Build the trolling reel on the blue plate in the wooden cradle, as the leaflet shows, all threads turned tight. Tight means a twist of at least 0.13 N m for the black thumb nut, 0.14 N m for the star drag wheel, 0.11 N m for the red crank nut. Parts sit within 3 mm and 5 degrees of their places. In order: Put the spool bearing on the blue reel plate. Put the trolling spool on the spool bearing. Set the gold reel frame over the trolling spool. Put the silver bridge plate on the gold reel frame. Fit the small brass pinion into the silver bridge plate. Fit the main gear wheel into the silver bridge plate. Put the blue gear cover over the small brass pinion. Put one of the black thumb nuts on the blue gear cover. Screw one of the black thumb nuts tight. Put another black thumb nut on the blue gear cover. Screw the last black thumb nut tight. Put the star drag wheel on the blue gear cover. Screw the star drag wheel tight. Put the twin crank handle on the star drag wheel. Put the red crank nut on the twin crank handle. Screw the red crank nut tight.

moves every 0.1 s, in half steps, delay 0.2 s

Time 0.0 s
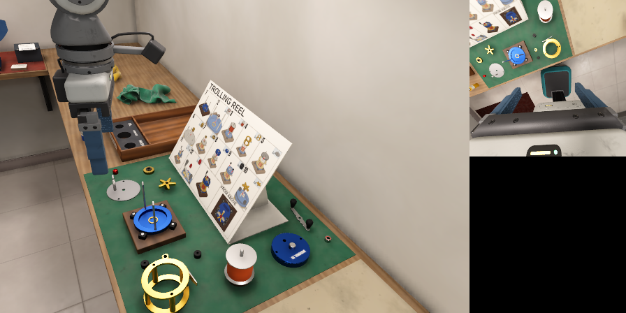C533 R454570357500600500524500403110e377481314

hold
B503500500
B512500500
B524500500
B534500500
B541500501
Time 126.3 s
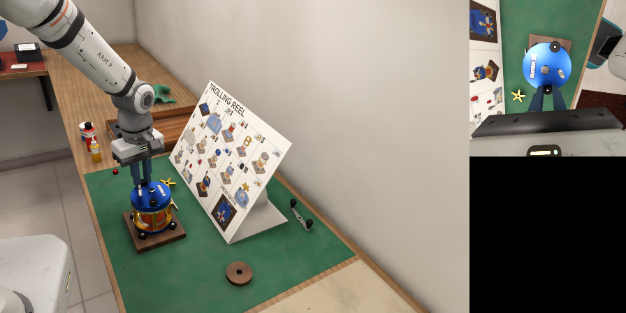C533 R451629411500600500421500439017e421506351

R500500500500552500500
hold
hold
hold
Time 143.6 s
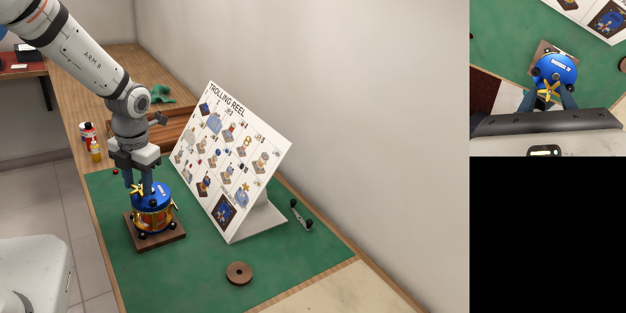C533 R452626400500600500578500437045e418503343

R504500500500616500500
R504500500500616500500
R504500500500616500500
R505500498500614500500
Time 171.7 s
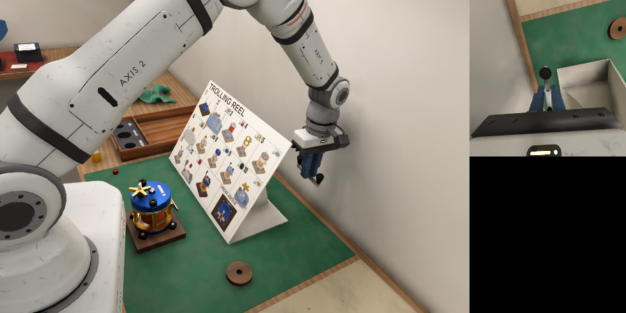C533 R556619420500600500409500459015e497504375

R467390532499492502500
R452410538500492500500
R440432538500492500500
R420460534500490500500
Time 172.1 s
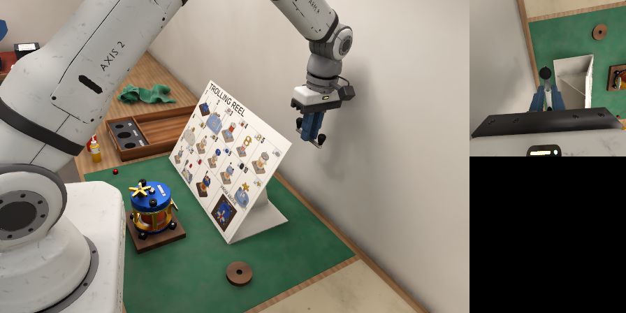C533 R551595425500600500411500454015e487493372

R404484525500490500500
R390504513500490500500
R383514498499490502500
R378518481499488502500
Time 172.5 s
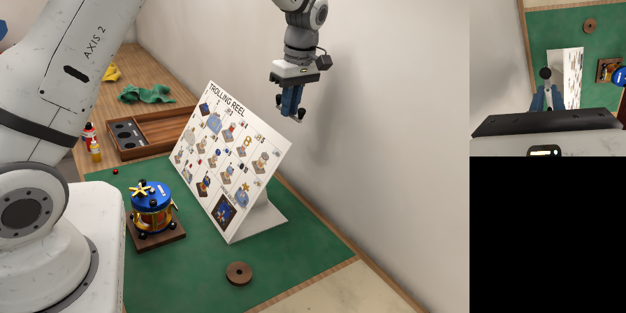C533 R536585432501600500414500448015e477487371

R379518468502488501500
R379516459502490501500
R380514453499490502500
R385516448499490502500
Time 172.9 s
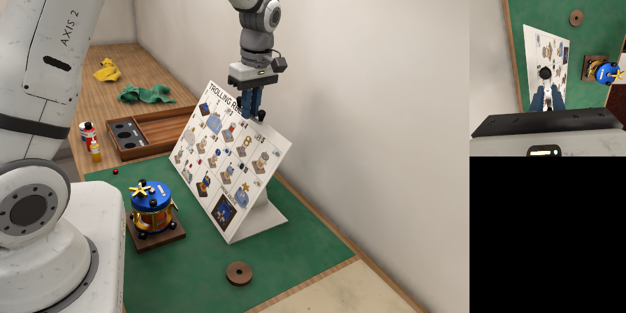C533 R509589428501600501419501441015e461477365

R387520445499492502500
R388524441500494500500
R390526442500494500500
R393534442499494502500
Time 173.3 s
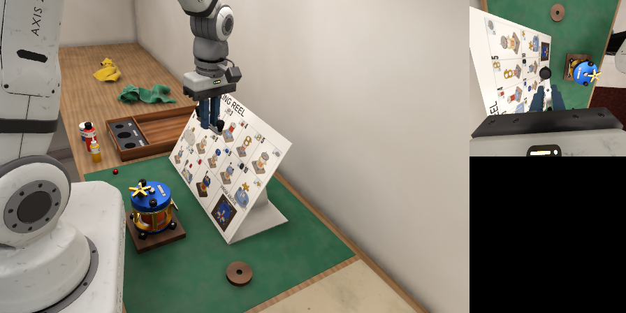C533 R488592420500600500423500436015e452472358

R397544442499496502500
R409556446499496502500
R421566452
R442572464
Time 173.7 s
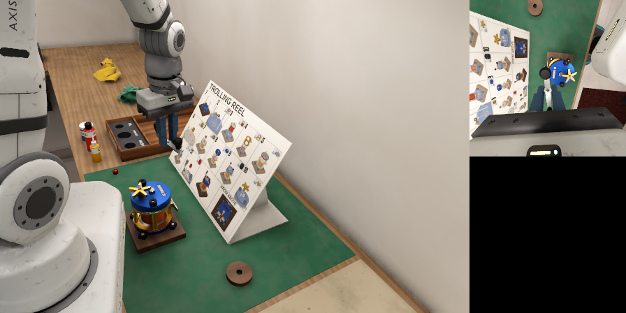C533 R466599408501600500425500434015e444469352

R462572477500498500500
R482556488
R492538493
R498518499
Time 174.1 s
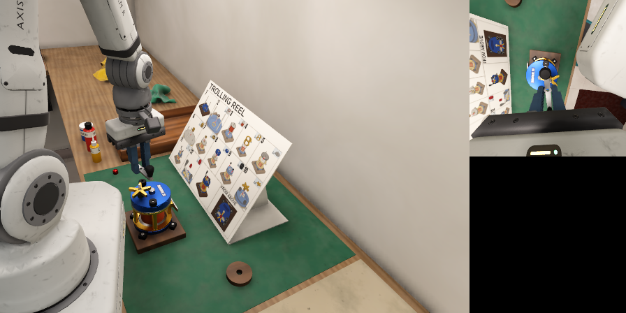C533 R453615400501600500426500432015e443472362

hold
hold
hold
hold
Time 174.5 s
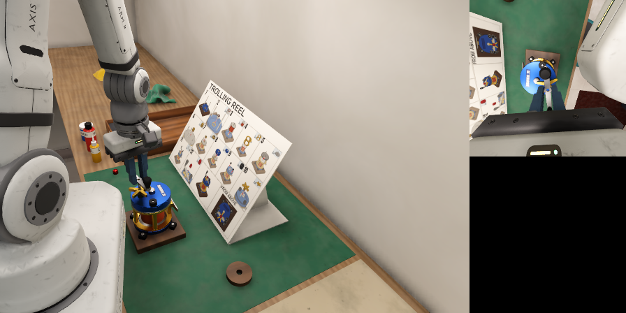C533 R452618400500600500427500432015e443474365

hold
hold
R502500501
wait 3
R500508500
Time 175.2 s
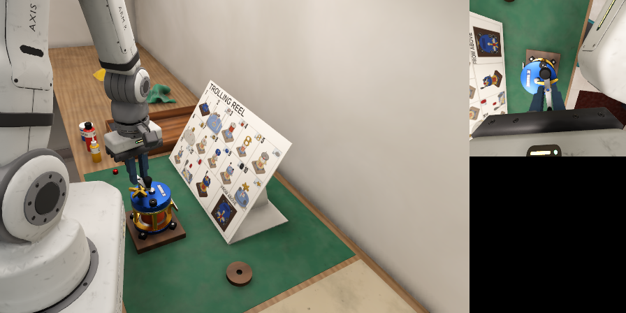C533 R453618400500600500427500432015e444474365

R500518500
R500522500
R500520500
R501516498
R501516498
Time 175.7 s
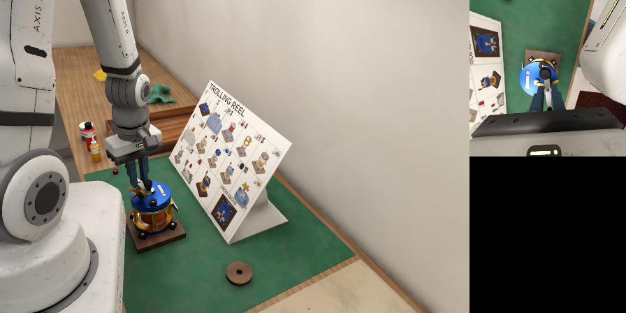C533 R453621400500600500427500432015e444475369

R500512500
R500508500
hold
hold
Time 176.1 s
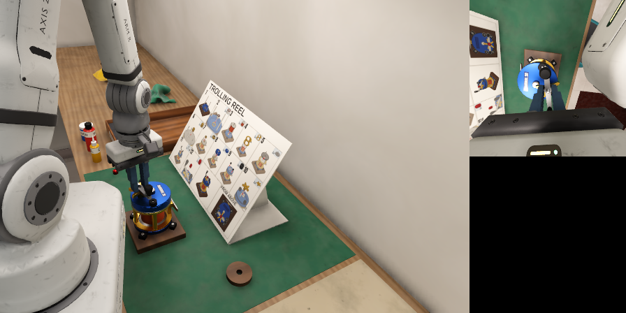C533 R452625400500600500427500432015e445477373

R500502500500500500510
hold
hold
hold
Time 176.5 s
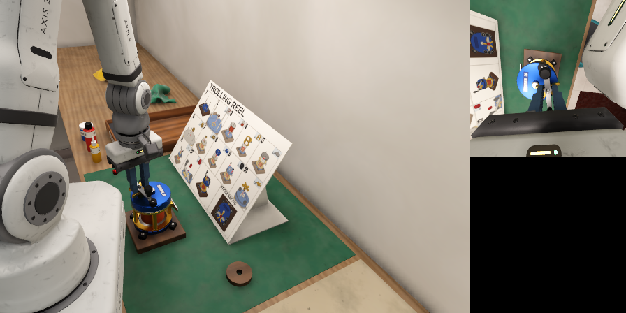C533 R452625400500600500427500432025e445477373

R500496500
R500478500500496500500
R498458504500492500508
R489440519500484500500
R479434539500472500500
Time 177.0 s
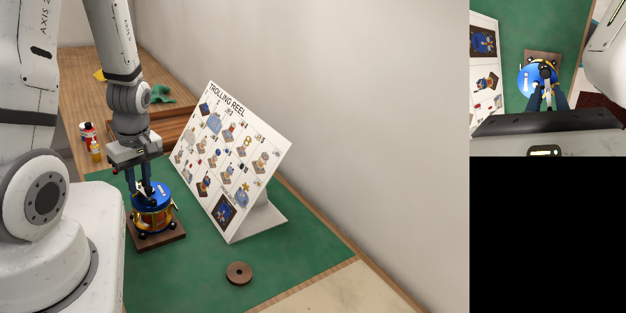C533 R452624400500600500427500432025e445476371

R466444563500456500500
R455460578500444500500
R451480585499432502500
R452496583499424502500
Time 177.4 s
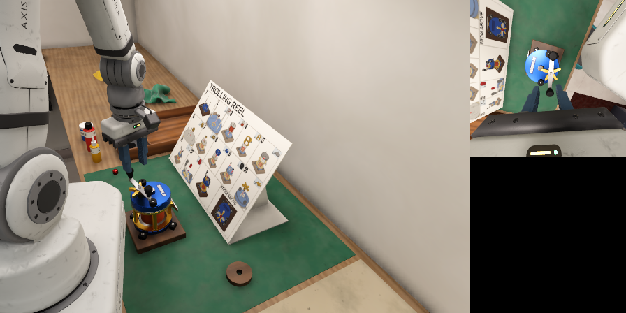C533 R449611407501600500441501419033e440472361

R455508574500420500500
R458514568502418501500
R462520561502416501500
R464524558500416500500
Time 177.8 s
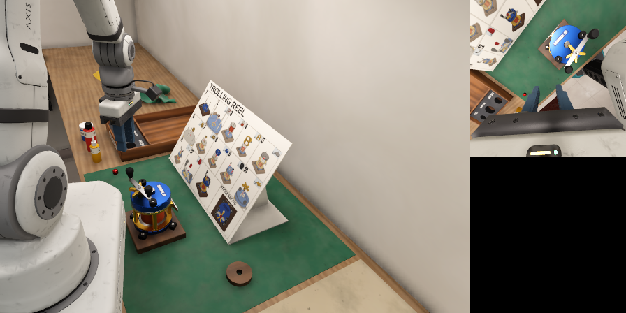C533 R439610423500600500489500401033e436475370

R466530554500416500500
R466536554500416500500
R467544553502416501500
R465550552502416501500
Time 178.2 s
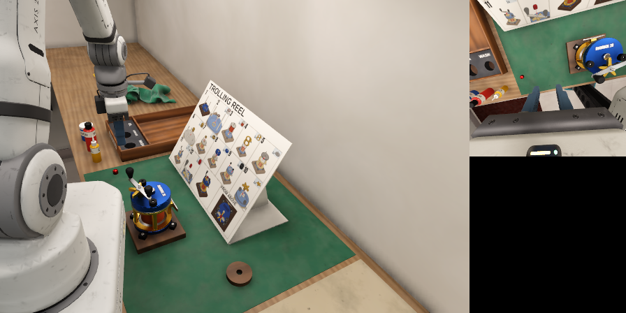C533 R431615437500600500552500415033e432483383

R462558552500418500500
R461568554500422500500
R461584554500430500500
R466592550502438501500
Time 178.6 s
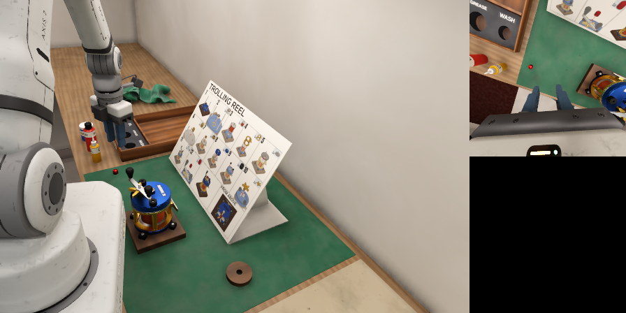C533 R424626448500600500590500457033e427493396

R472590539502454501500
R479578525502468501500
R489556512500484500500
R494536506
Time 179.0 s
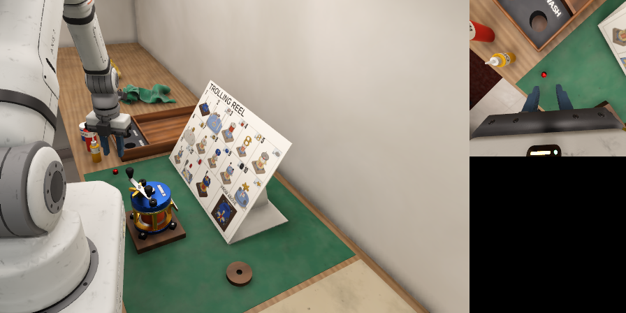C533 R418642456500600500600500493033e424505406

R498518504
hold
hold
hold
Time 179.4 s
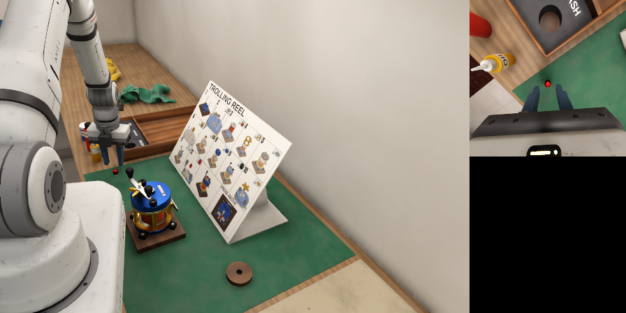C533 R416651458500600500600500500033e422512411

hold
R500516500
R501534498
R501540498
R502532501500500500491
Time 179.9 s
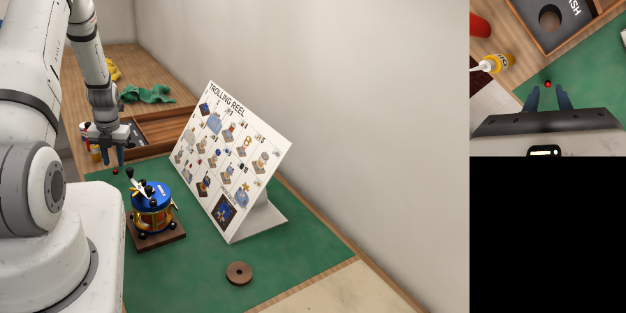C533 R416653458500600500600500500033e422515412

R500518500
R500508500
hold
R500500500500500500476
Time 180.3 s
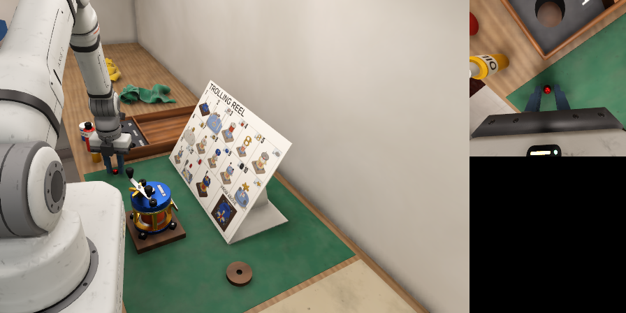C533 R416659458500600500600500500024e422518414

hold
hold
hold
hold
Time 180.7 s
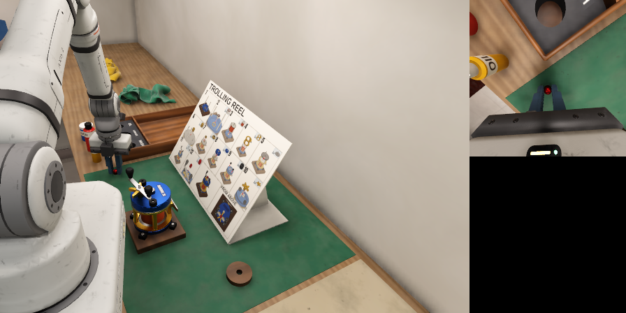C533 R416659458500600500600500500015e422518414

hold
R501478498500498500500
R503452495500496500500
R513422480502492501500
R526406460500488500500
R541398442500480500500
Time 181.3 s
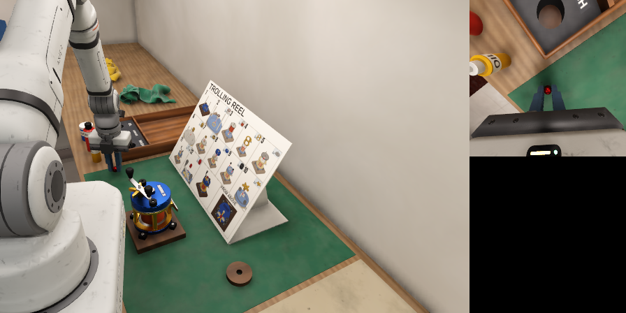C533 R416654458500600500600500501015e422515412

R547402430498474499500
R551408423498466499500
R554414418498460499500
R558420411500456500500
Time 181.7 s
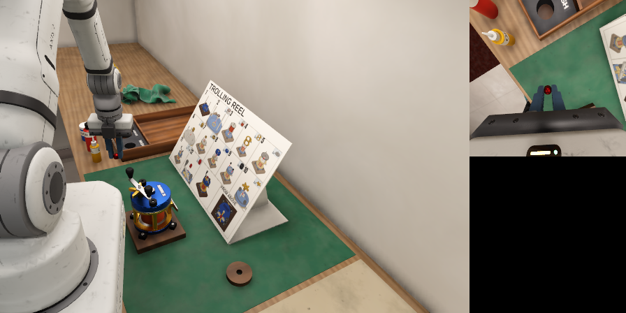C533 R425633445500600501599500516015e429492395

R560428407500456500500
R562438404498458499500
R564448400498462499500
R564466398498470499500
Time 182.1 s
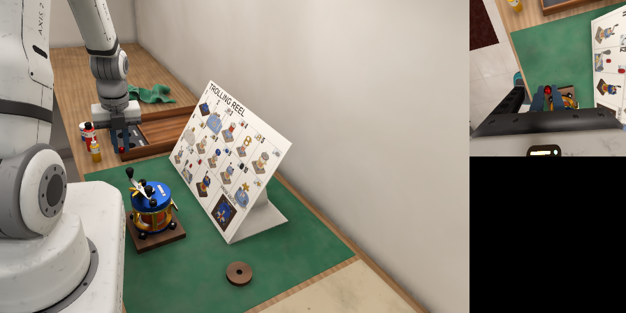C533 R434619430500600501591500541015e434481380

R561484401498478499500
R551512414498484499500
R541530433498488499500
R526538457
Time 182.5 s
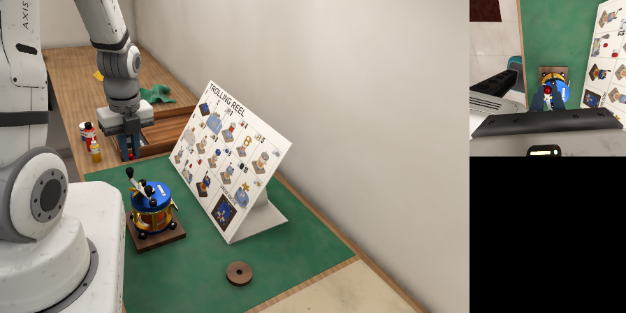C533 R447611410499600501580500560015e440472363

R513532480
R504518493
hold
hold
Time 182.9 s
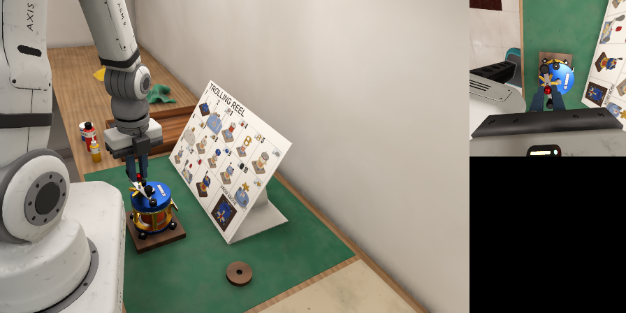C533 R453618400500600500577500564015e444474365

hold
hold
R499506502
R499510502
R499512502
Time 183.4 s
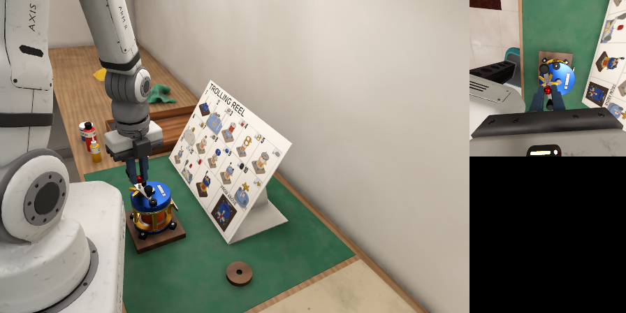C533 R453618400500600500577500564015e444473365

R500512500
R501512498
R500512500
R500510500
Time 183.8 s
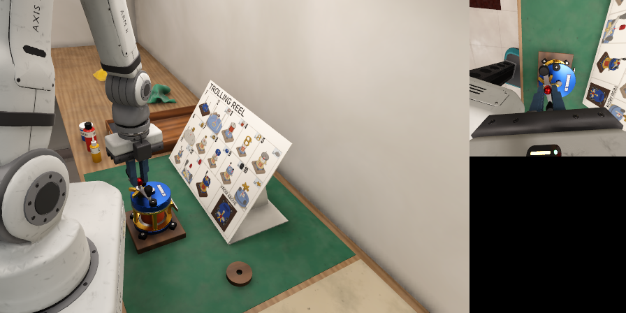C533 R452621400500600500577500564015e445475368

R500508500
hold
hold
R500504500500544500500
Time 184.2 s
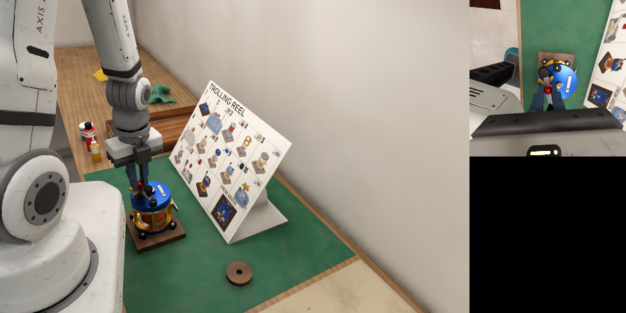C533 R452622400500600500577500564015e445476370

R500504500500586500500
R500504500500610500500
R500502500500612500500
R500502500500614500500
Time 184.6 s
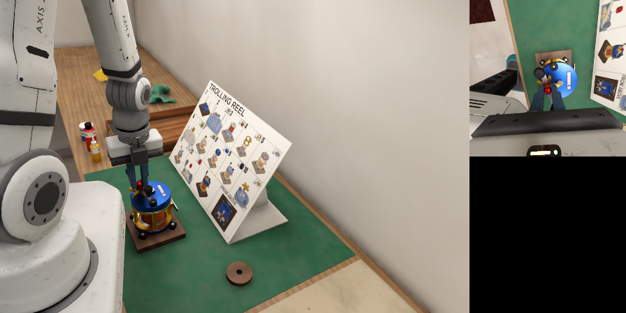C533 R452622400500600500591500541015e445476370

R500502500500614500500
R500502500500614500500
R500502500500614500500
R500502500500614500500
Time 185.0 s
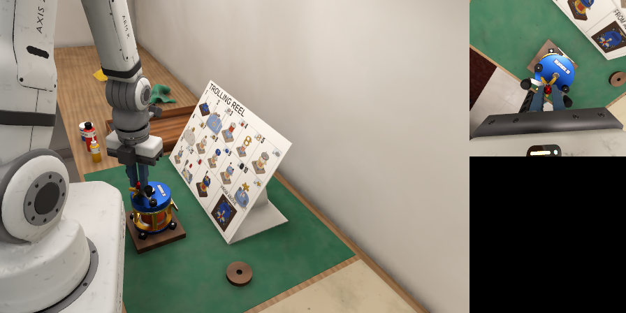C533 R452622400500600500590500456015e445476370

R500502500500614500500
R500502500500614500500
R501502498500614500500
R501502498500614500500
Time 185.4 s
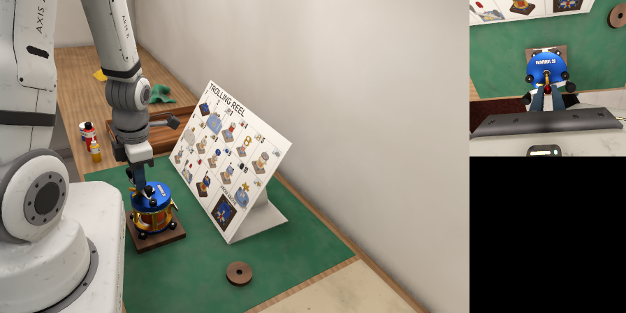C533 R452622400500600500532500405015e445476370

R501502498500614500500
R501502498500612500500
R501502498500612500500
R501502498500614500500
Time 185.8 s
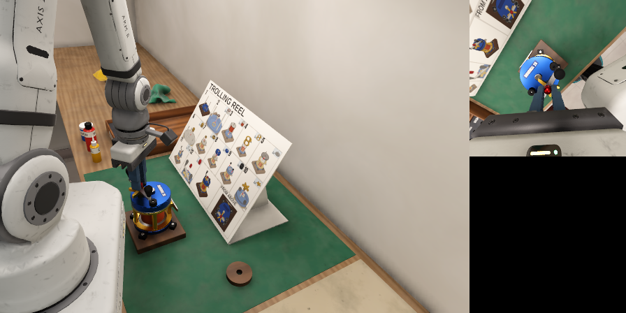C533 R452622400500600500456500410015e445476370

R501502498500614500500
R501502498500614500500
R501502498500606500500
R501502498500570500500
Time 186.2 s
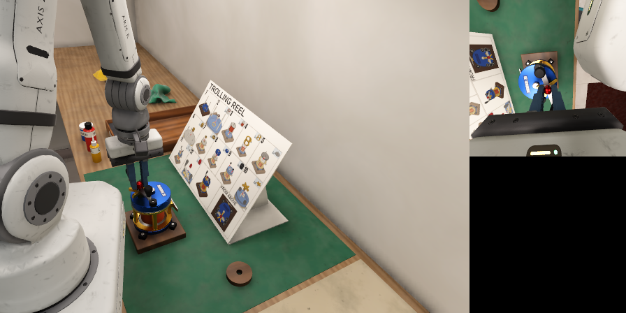C533 R452623400500600500406500467015e445476370

R501502498500530500500
hold
hold
R501502498500500500510
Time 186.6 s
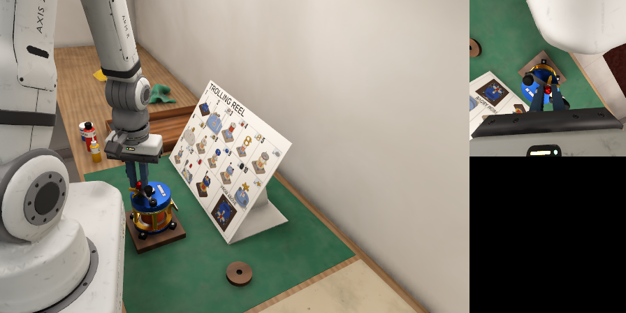C533 R452623400500600500400500507015e445476370

R501502498500500500509
hold
hold
R500500500500492500500
R500500500500454500500
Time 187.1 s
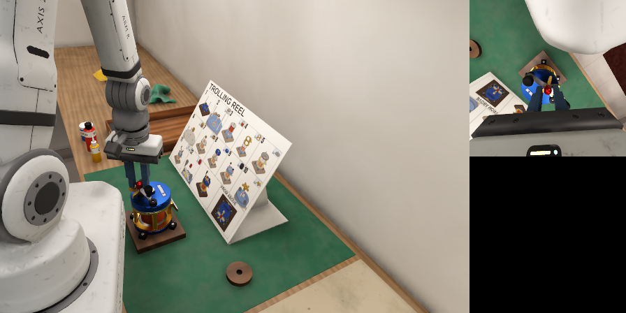C533 R452623400500600500400500507024e445476370

R500500500500412500500
R500500500500386500500
R500498500500380500500
R500498500500380500500
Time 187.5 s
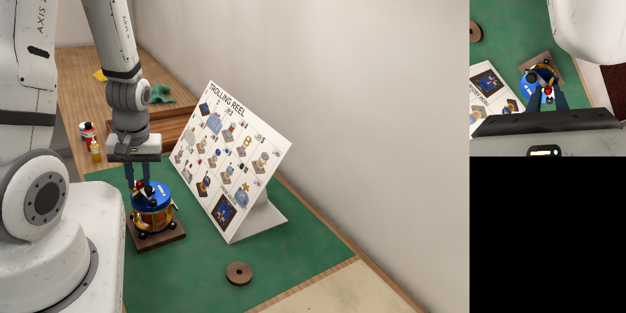C533 R453623400500600500405500468024e445476370

R500500500500380500500
R500500500500380500500
R500500500500380500500
R500500500500380500500
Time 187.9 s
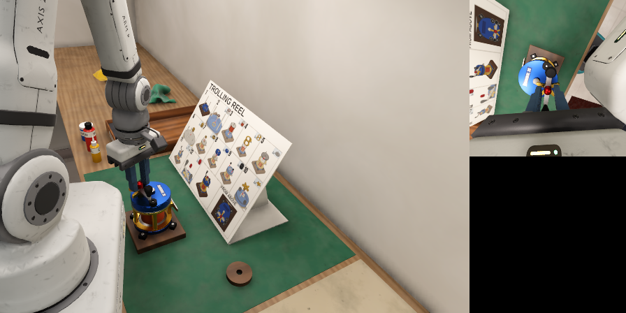C533 R452623400500600500451500413024e445476370

R500500500500380500500
R500500500500380500500
R500500500500382500500
R500500500500380500500
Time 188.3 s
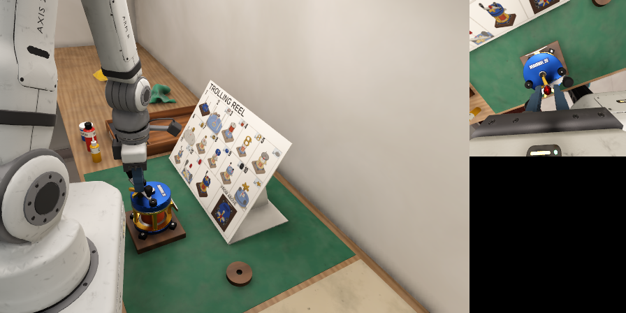C533 R452623400500600500542500409024e445476370

R500500500498380499500
R500500500498380499500
R500500500500380500500
R500500500500380500500
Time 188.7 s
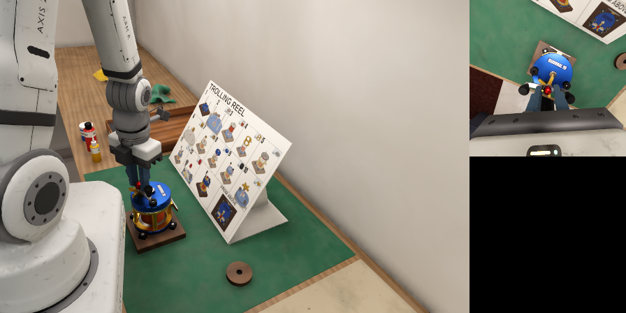C533 R452623400500600500592500460024e445476370

R500498500500380500500
R500498500500380500500
R500500500500380500500
R500500500500380500500
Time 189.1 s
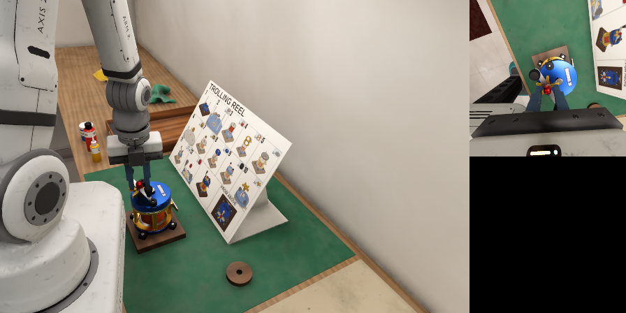C533 R452623400500600500591500541024e445476370

R500500500500380500500
R500500500500380500500
R500500500500380500500
R500500500500380500500
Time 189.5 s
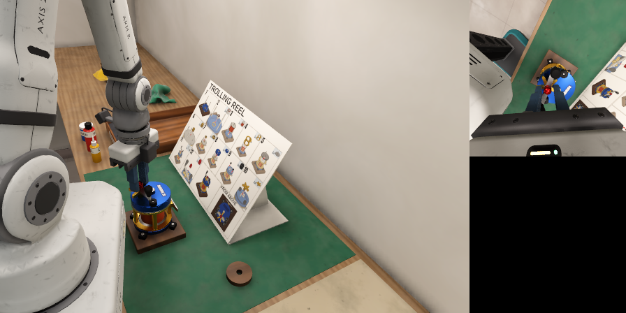C533 R452623400500600500520500598024e445476370

R500500500502388501500
R500500500502428501500
R500500500500470500500
hold
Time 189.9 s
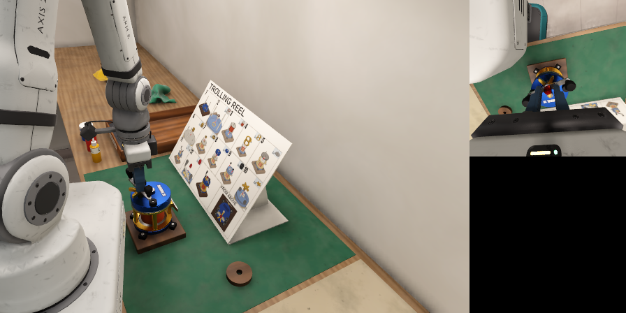C533 R452623400500600500451500587024e445476370

R500500500500500500476
hold
hold
hold
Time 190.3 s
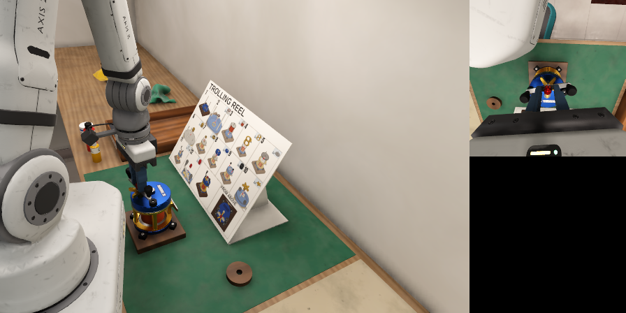C533 R452623400500600500440500580023e445476370

hold
hold
R501498498500508500500
R501498498500546500500
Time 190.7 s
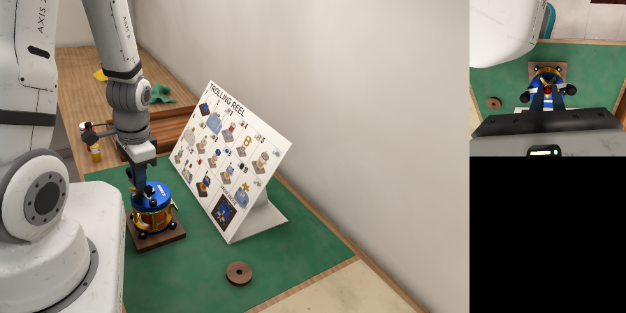C533 R452623400500600500440500580015e445476370

R501498498500590500500
R501498498500614500500
R500498500500620500500
R500498500500620500500
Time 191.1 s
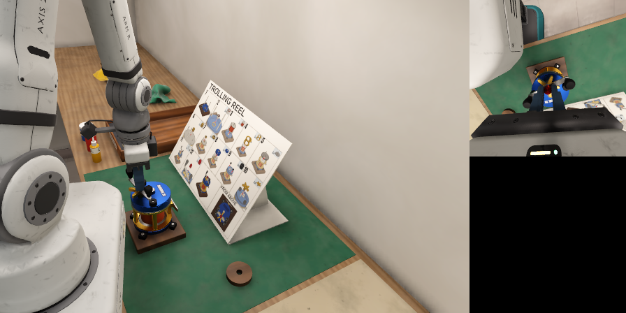C533 R452623400500600500476500597015e445476370

R500498500500620500500
R500498500500620500500
R500498500500620500500
R500498500500620500500
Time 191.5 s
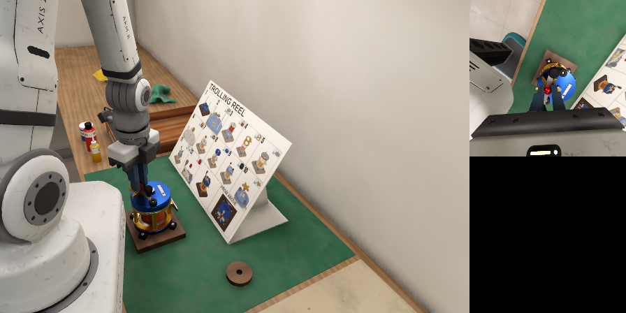C533 R452623400500600500556500583015e445476370

R500498500500620500500
R500498500500620500500
R500498500500620500500
R502498501500620500500
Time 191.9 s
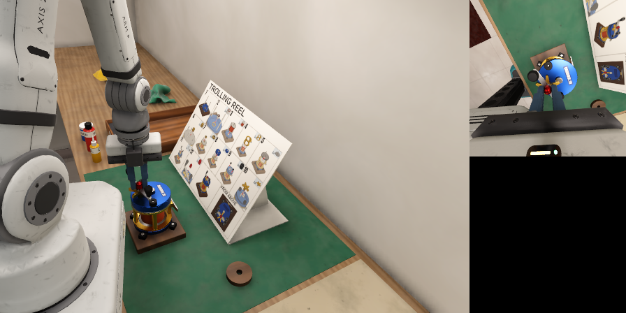C533 R452623400500600500599500514015e445476370

R502498501502620501500
R502498501502620501500
R502498501500620500500
R502498501500620500500
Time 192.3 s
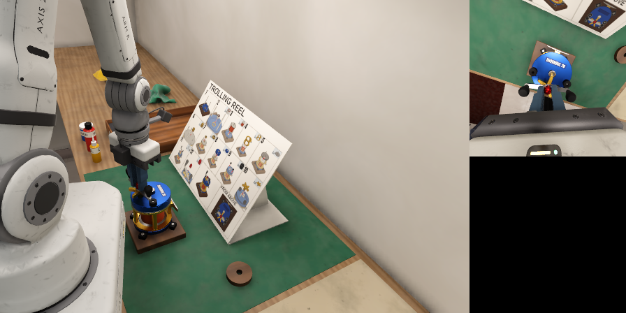C533 R452623400500600500570500428015e445476371

R502498501500620500500
R503498499500620500500
R503498499500620500500
R503498499500620500500
